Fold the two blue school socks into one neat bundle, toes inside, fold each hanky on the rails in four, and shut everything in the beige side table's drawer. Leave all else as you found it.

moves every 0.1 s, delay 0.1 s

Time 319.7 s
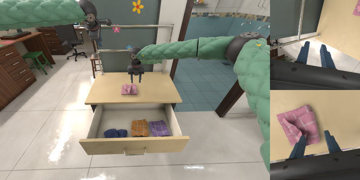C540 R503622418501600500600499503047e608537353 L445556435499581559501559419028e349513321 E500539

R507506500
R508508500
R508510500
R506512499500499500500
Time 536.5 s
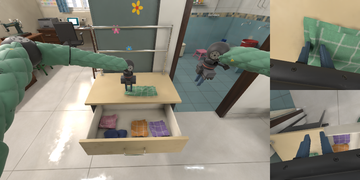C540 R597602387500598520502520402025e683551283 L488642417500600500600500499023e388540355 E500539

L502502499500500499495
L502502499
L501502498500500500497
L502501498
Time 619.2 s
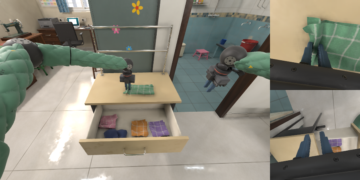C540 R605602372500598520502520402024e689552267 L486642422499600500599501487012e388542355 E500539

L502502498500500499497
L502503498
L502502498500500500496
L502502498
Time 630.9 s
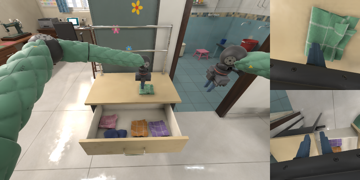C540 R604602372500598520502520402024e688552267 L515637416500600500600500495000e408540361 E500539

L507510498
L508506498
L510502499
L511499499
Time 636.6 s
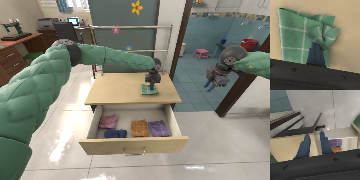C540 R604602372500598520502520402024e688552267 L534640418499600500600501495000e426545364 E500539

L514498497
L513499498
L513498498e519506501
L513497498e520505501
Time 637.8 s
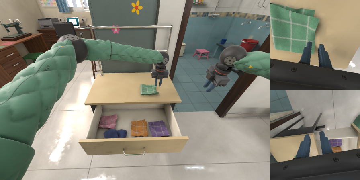C540 R604602372500598520502520402024e688552267 L541628417500600500600500495025e429538364 E500539

L461488503500500500508
L460492504
L461496504500500500509e476502497
L465502503e480503497
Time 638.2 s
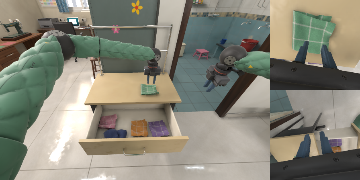C540 R604602372500598520502520402024e688552267 L527624419500600500600500495042e415536362 E500539

L468505503500500500504e483507498
L475507503e489509499
L482506502
L490503500
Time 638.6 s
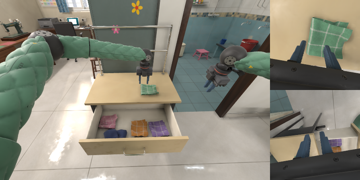C540 R604602372500598520502520402024e688552267 L515626421500600500600500495046e407536361 E500539

hold
hold
hold
L502503498500499500500
L504508497500498499500
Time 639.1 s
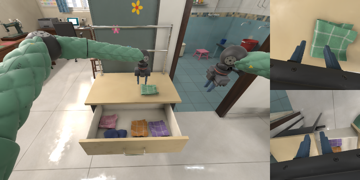C540 R604602372500598520502520402024e688552267 L514627421500600500600500495046e407537361 E500539

L505514496500498499500
L504516496500497499500
L502517497
L500516498
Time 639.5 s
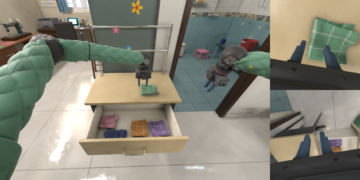C540 R604602372500598520502520402024e688552267 L516634419501600500600499499046e408541361 E500539

L499515499e509512503
L499512499
L500505499
hold
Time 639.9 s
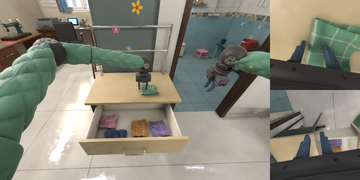C540 R604602372500598520502520402024e688552266 L516640419501600500600499499046e409544362 E500539

hold
hold
L499499499
L499501499
hold
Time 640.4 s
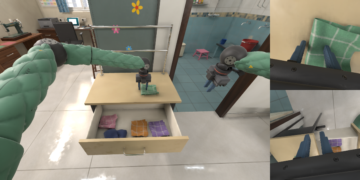C540 R604602372500598520502520402024e688552267 L516640419501600500600499499046e409544362 E500539

L499501499
L499501499
L499502499
L499501499
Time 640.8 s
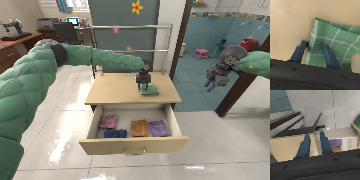C540 R604602372500598520502520402024e688552267 L516641419501600500600499499046e409545362 E500539

L499501499
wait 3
L499502499500500499500
L499501499
hold
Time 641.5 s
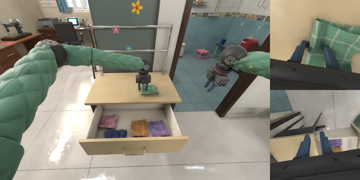C540 R604602372500598520502520402024e688552267 L516642420502600500600498499046e408545362 E500539

hold
hold
hold
hold
L499501499
hold
L499501499500500500500
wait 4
L500501499500500500496
hold
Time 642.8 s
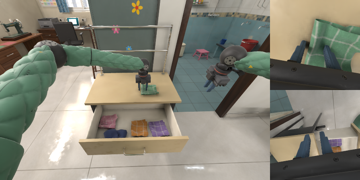C540 R604602372500598520502520402024e688552267 L516642420503600500600497499046e408546362 E500539

L501501499501500500495
L501501498
L501501498500500501495
L502501498
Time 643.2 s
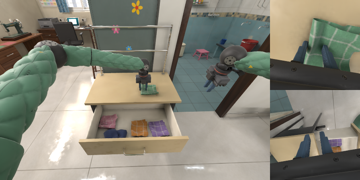C540 R604602372500598520502520402024e688552267 L517642420503600501600497499032e409545362 E500539

L501501499500500500496
L501501499500500500500
L501501499500500500496
hold
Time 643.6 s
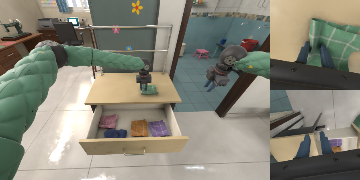C540 R604602372500598520502520402024e688552267 L518642420503600500600497499024e410546362 E500539

L501501498500500500496
L502501498
L502501499500500500495
L501501499
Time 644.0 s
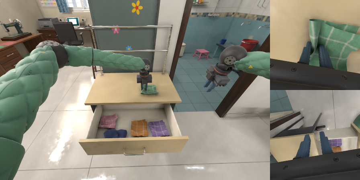C540 R604602372500598520502520402024e688552267 L519641420503600500600497499016e410546362 E500539

L501501499500500501496
hold
L501501499500500500496
L501501499
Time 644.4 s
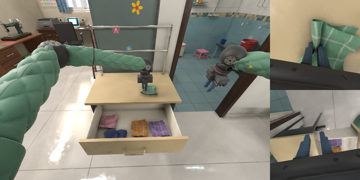C540 R604602372500598520502520402024e688552267 L519641420502600501600498498008e411546363 E500539

L501501498500500500497
L502501498
hold
L502501499
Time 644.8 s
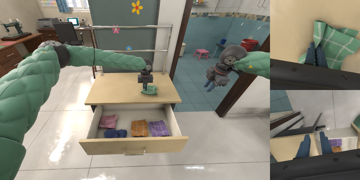C540 R604602372500598520502520402024e688552267 L520641420502600501600498498004e412546363 E500539

hold
hold
L500501498
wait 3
L500496498
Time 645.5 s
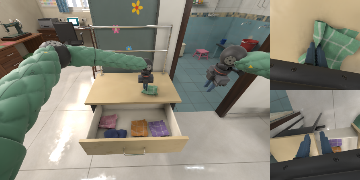C540 R604602372500598520502520402024e688552267 L521641420502600501600498499004e413546363 E500539

L501492498
L502487499500499501500
L502484499
L502482499500500501500
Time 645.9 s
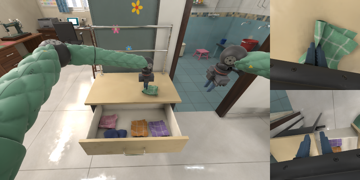C540 R604602372500598520502520402024e688552266 L522637419502600500600498499003e413544362 E500539

L501483499
L501485499e511495502
L501487499499500501500e512497502
L501492499
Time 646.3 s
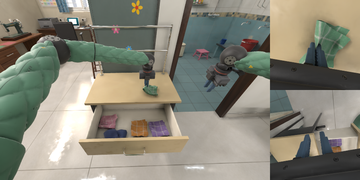C540 R604602372500598520502520402024e688552267 L523632419500600500600500499003e414540362 E500539

L500497499500500500500
hold
L498498499
hold
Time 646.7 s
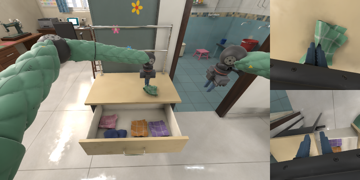C540 R604602372500598520502520402024e688552267 L523631419500600500600500499003e414540362 E500539

L500494499
L502490499
L503484498
L504480498
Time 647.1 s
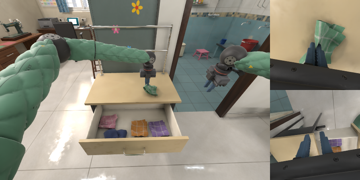C540 R604602372500598520502520402024e688552267 L524628419500600500600500499003e414539362 E500539

L503477497500499500500
L502478496
L501480495e506494500
L500480495500499499500e505493500
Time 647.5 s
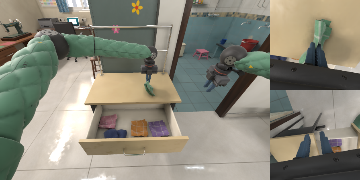C540 R604602372500598520502520402024e688552267 L525620418500600500600500500003e414534362 E500539

L499480493501499498500
L498482489
L497483485501500498500
L496483483501499498500
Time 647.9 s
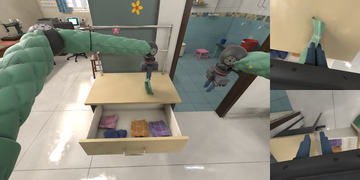C540 R604602372500598520502520402024e688552267 L525612414503600501600497501003e411530360 E500539

L495485482501499498500
L495487481501499499500e494494497
L495490483501499499500e496495498
L496492488
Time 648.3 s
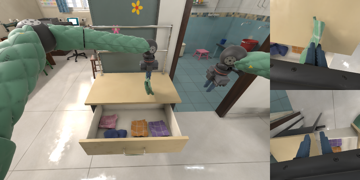C540 R604602372500598520502520402024e688552267 L523607407505600503600495502003e405526358 E500539

L497496493
hold
L499499499
hold
